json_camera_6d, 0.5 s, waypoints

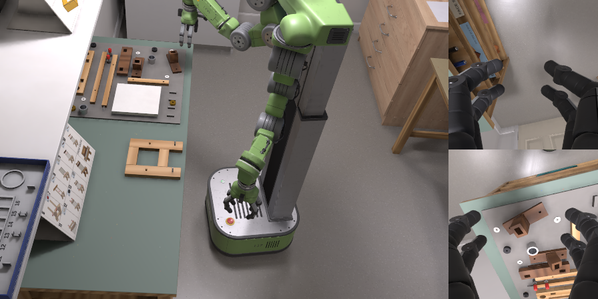R -164 -521 2268, -9 65 76, -20 73 -65, 104, tips 18 -60 147, 18 60 147, -18 60 147, -18 -60 147. L 59 210 1732, -9 65 76, 94 31 -15, 50, tips 18 33 146, 18 -33 147, -18 -33 147, -18 33 147. Base. Camera 1579, 10 -65 -76
{"right": {"position": [-0.164, -0.521, 2.268], "rotation": [0.975, 0.213, -0.064, -0.202, 0.730, -0.652], "gripper": 0.104, "thumb": [0.018, -0.060, 0.147], "index": [0.018, 0.060, 0.147], "middle": [-0.018, 0.060, 0.147], "ring": [-0.018, -0.060, 0.147]}, "left": {"position": [0.059, 0.210, 1.732], "rotation": [0.329, -0.697, 0.637, 0.940, 0.307, -0.149], "gripper": 0.050, "thumb": [0.018, 0.033, 0.146], "index": [0.018, -0.033, 0.147], "middle": [-0.018, -0.033, 0.147], "ring": [-0.018, 0.033, 0.147]}, "base": [0.000, 0.000, 0.000]}

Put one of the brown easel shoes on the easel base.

{"right": {"position": [-0.212, -0.507, 2.300], "rotation": [0.649, 0.618, -0.444, -0.754, 0.445, -0.484], "gripper": 0.073, "thumb": [0.018, -0.048, 0.147], "index": [0.018, 0.038, 0.147], "middle": [-0.018, 0.038, 0.147], "ring": [-0.018, -0.038, 0.147]}, "left": {"position": [0.059, 0.210, 1.732], "rotation": [0.329, -0.697, 0.637, 0.940, 0.307, -0.149], "gripper": 0.050, "thumb": [0.018, 0.034, 0.146], "index": [0.018, -0.034, 0.147], "middle": [-0.018, -0.034, 0.147], "ring": [-0.018, 0.034, 0.147]}, "base": [0.000, 0.000, 0.000]}
